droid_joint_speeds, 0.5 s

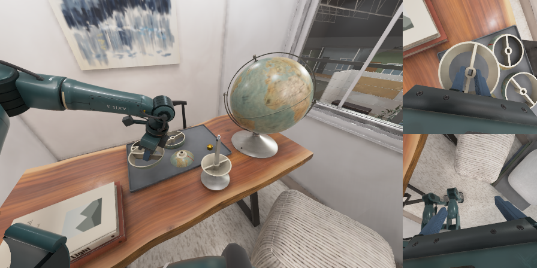R joints 22 113 5 123 -56 100 -148, 278 -371 1011, 0 0 -100, 0 -100 0, 110. L joints 118 43 -124 108 -86 93 154, 431 288 851, -4 43 -90, 100 9 0, 23. Torso joints 256. Base. Head 12 35. Camera 115 19 1201, 80 17 -57, 21 -98 0

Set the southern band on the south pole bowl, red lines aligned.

[0.00, 0.00, 0.01, 0.00, 0.01, 0.00, 0.00, 0.00, 0.36, 0.07, 0.31, 0.44, -0.09, -0.17, -1.41, 1.00, -0.002, 0.000, 0.000, 0.000, 0.00, 0.00]
